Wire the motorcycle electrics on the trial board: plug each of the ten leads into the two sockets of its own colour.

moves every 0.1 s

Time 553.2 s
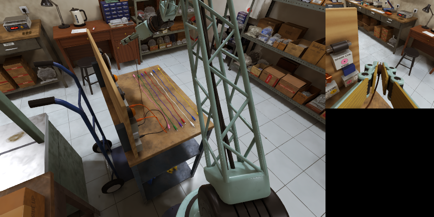C547 R440607509419551529533500594010e524501386

R525454508501484502500
R536472493500484503500
R543493479500483502500
R540515468500483503500
R533527462499483502500
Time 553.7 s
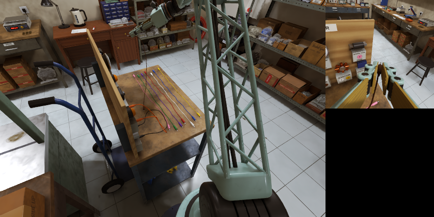C547 R458597503414551507507499600010e536505391

R522534457498482501500
R515535455499482500500
R503534453499482500500
R493533451499483500500
R481530451499483499500
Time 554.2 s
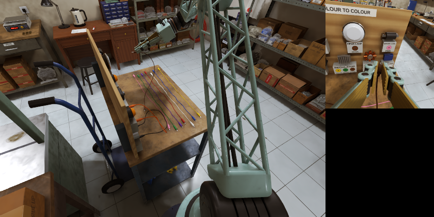C547 R464614480415549483480499598010e539510394

R473525452499484499500
R466522455499485499500
R463518458499487500500
R463516465499489500500
R466513472500492500500
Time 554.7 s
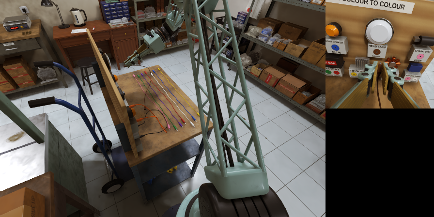C547 R448625459421550464458500591010e527512395

R473509480500495500500
R481506486
R490503493
hold
hold
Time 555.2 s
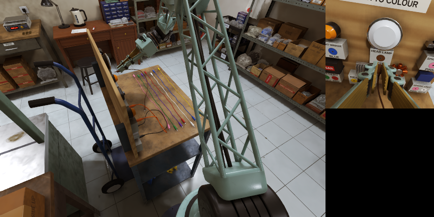C547 R440628452423550461454500589010e521512394

hold
hold
hold
R496500499500498500500
R493501497500495500500
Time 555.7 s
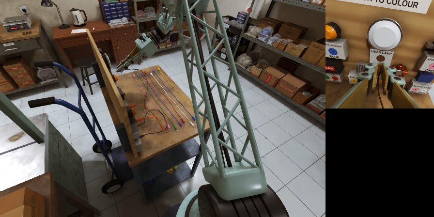C547 R439627453423550460454500589010e520513394

R490501496
R491500496
R492499496
R493500497
R495500498
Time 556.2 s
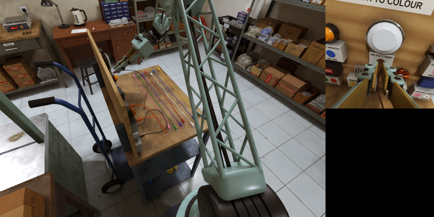C547 R435628450425550457451500587010e517514394

R496500498
R496500498
R496500498
hold
R498500499
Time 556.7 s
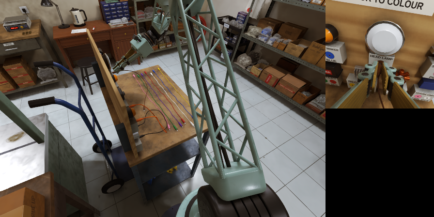C547 R433628450425550457451500587010e516514394

hold
hold
hold
hold
hold
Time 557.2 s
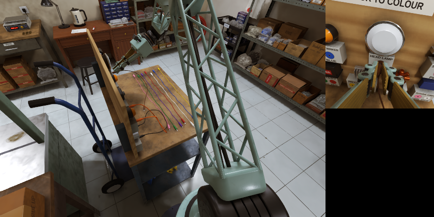C547 R433628450425550457451500587010e516513394

hold
hold
R496500498499500501500
R493501497
R491501495
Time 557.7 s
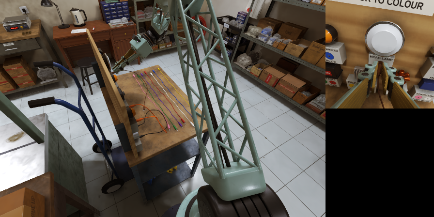C547 R432628449425550457450500587010e515514394

R490501495
R491501495
hold
R493501497499500502500
hold
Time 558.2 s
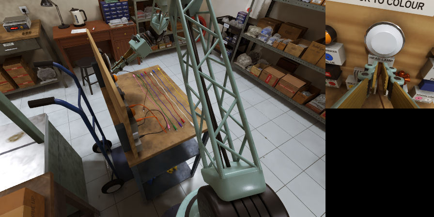C547 R431628449425550457451500587010e515513393

hold
R496500498500500501500
R499500499
R500500500
R501500501500500501500
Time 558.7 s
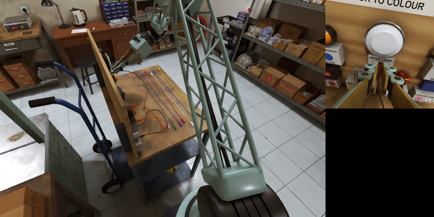C547 R432628449425550457451500587010e515513394

hold
hold
R500500500500500500513
hold
hold
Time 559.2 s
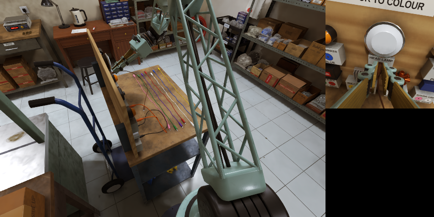C547 R432628449425550457451500587016e515514394

hold
hold
hold
R506496503
R515490508
R528483513
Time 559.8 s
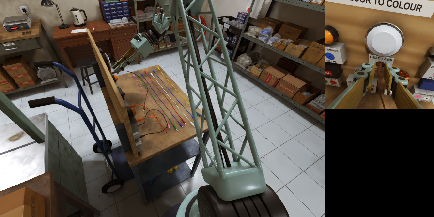C547 R434627450425550457451500587024e517513394

R539479517
R547481516500500500500
R552489511501500499500
R553500502502500497505
R553511493502500494500
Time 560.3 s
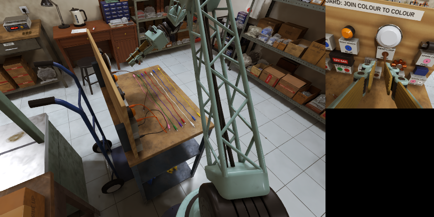C547 R459619456425552459451499587024e531510394

R550520487503501492500
R547527482504501491500
R544530478505501490500
R542533477505500489500
R539535475504500490500
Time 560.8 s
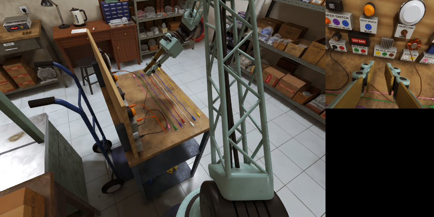C547 R483632448431564466455499589029e542501388

R536537474503500491500
R533539473502500493500
R528541472501499495500
R520540473
R509536475
